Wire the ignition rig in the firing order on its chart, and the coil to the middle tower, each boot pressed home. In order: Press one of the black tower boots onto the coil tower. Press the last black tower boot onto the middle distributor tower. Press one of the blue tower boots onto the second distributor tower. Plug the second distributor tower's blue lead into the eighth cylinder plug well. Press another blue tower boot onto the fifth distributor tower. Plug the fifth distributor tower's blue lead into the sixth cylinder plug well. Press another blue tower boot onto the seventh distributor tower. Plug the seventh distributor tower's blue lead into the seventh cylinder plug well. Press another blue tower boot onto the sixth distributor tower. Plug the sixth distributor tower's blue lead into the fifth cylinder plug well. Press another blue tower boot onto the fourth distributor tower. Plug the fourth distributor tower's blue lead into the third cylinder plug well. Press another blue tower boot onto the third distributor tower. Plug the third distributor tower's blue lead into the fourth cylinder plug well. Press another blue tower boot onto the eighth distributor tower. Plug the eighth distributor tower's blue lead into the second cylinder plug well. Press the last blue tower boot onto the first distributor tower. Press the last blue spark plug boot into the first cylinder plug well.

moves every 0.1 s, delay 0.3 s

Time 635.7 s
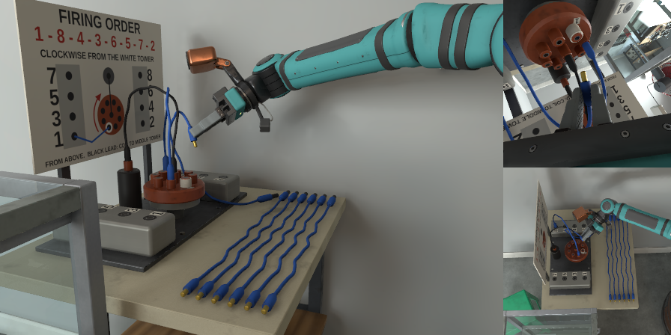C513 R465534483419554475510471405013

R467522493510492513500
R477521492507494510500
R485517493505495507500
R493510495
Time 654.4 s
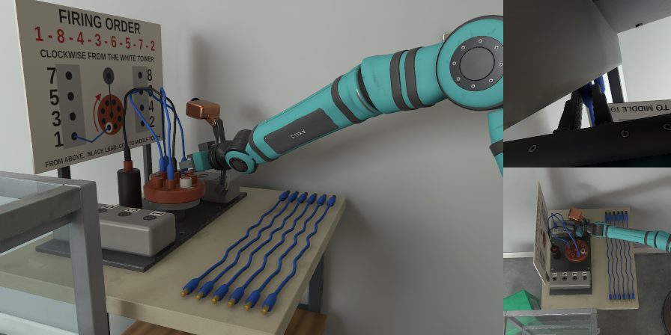C513 R453561527427528562435500424015

hold
hold
R501498499500500500500
hold
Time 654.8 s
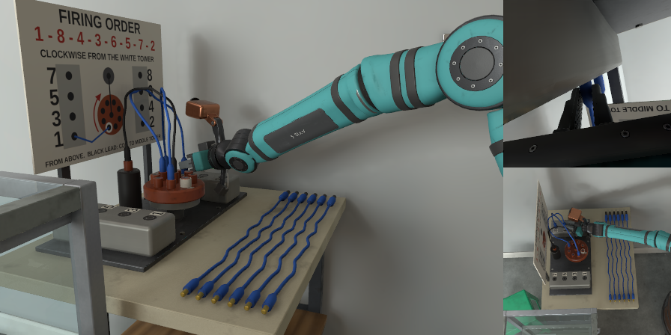C513 R453561527427529562435500424015

hold
hold
R501498499500500500510
R501498499500500500507
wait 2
R501498499
R504492496
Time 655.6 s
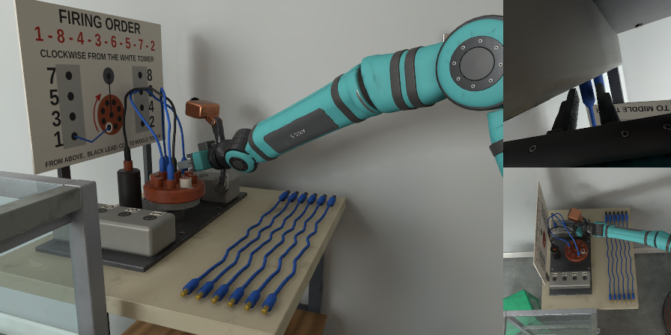C513 R453561527427529562435500424024

R508484493
R514473487
R520466483500499501496
R528466476500498500500
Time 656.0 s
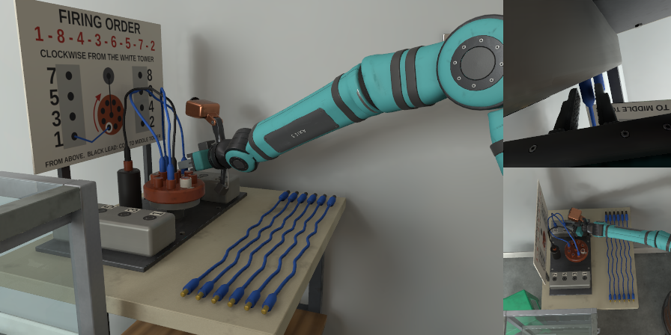C513 R454560526427529562435500424022

R537468471500497500500
R537479471498497499500
R532491477496496498500
R524502483493496498500
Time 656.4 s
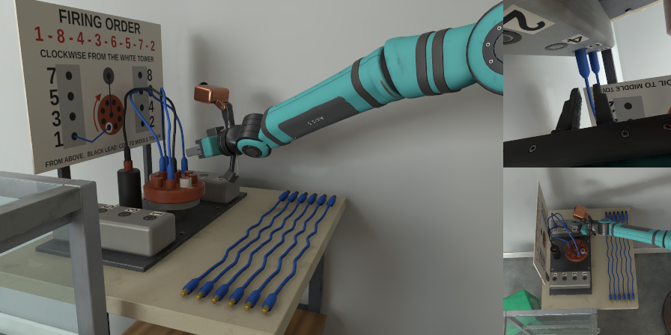C513 R461550520426529561436500423018

R521508485492495498500
R523512483489493499500
R526518481485491500500
R527523477481490500500
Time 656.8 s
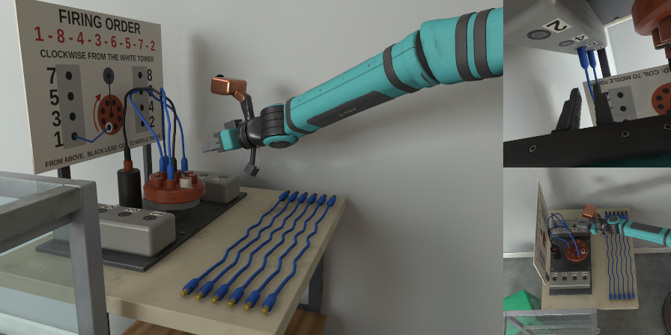C513 R471547513424533556439497421018

R526523473479491498500
R522519467478495497500
R517513463477499497500
R510508461478503498500
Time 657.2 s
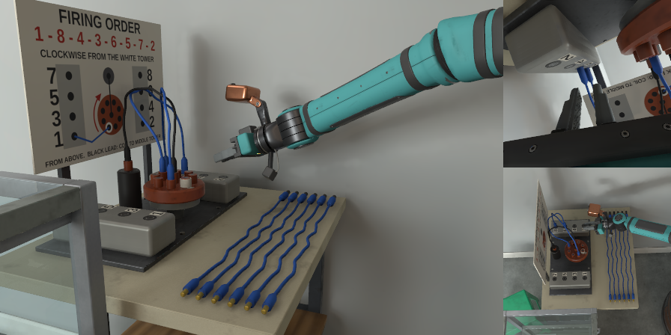C513 R480554506419541542448483417018

R506503461479506498500
R502501461480508497500
R500500462481509497500
R498499462482509497500
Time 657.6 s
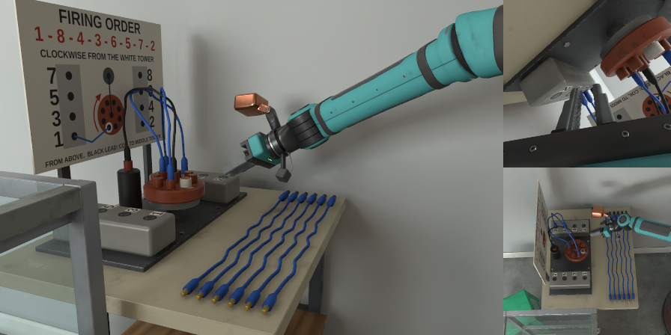C513 R485559494420553529448462423018

R496499462482509497500
R495499461481508496500
R495500460481509495500
R494502459480509494500
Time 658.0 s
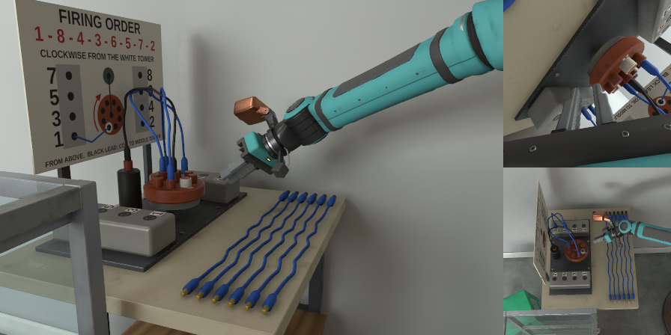C513 R484560481425561524439449440018

R494502458480509494500
R493503457480509493500
R494503457480509492500
R493504456480509491500
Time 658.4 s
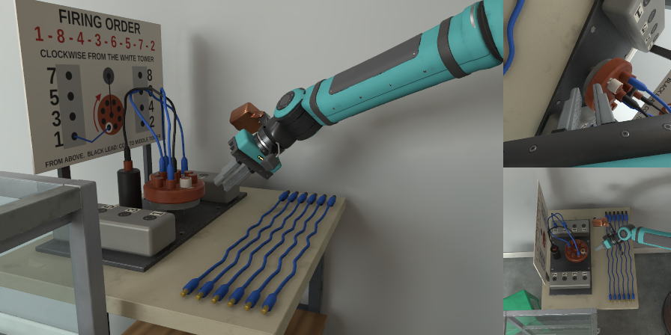C513 R482560467431570517430440460018

R493504456480509491500
R493505456480510490500
R493505455480510490500
R493505455481509489500
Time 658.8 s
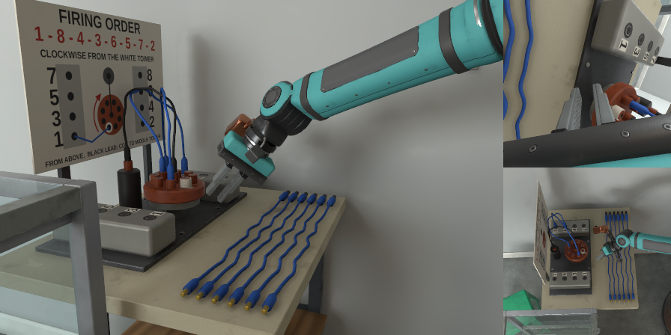C513 R479562453439579506422440483018

R493505454481509488500
R494505453482509487500
R494505451482509486500
R495505450483508485500
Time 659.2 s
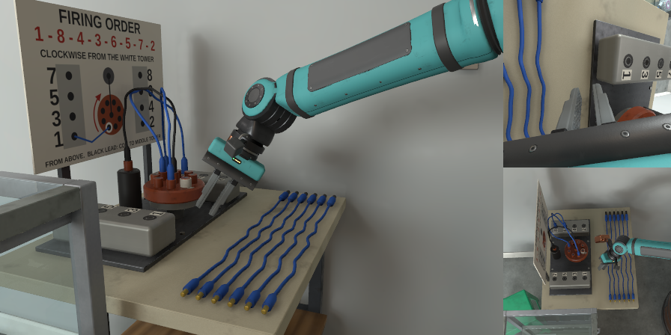C513 R477564438448585493414449506018

R496505449483507484500
R500505451485506483500
R503505455487504482500
R507506463488503483500
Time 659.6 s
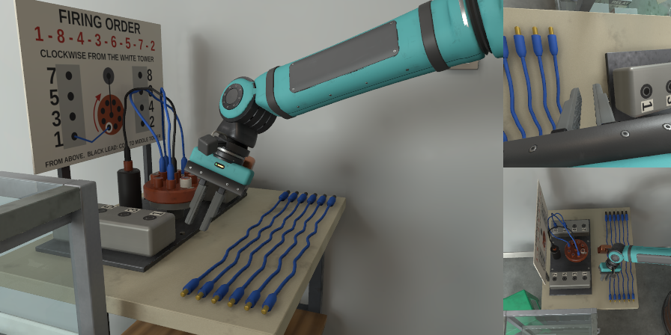C513 R474567421462590480409467525018

R508508473489501485500
R507509484491501490500
R505509492494500494500
R502506496496500497500
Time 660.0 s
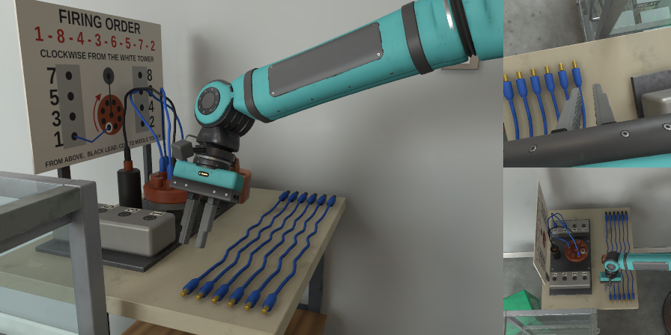C513 R475569407479592467406490534018

R501502498498500499500
hold
hold
R499511493
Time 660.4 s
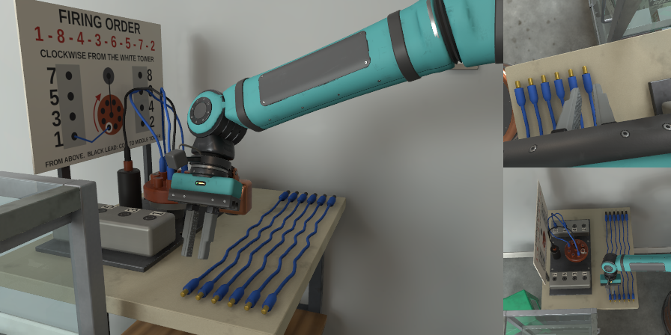C513 R476572404486591461406500535018

R497522488
R497527488
R498523493
R500515497
R501509499
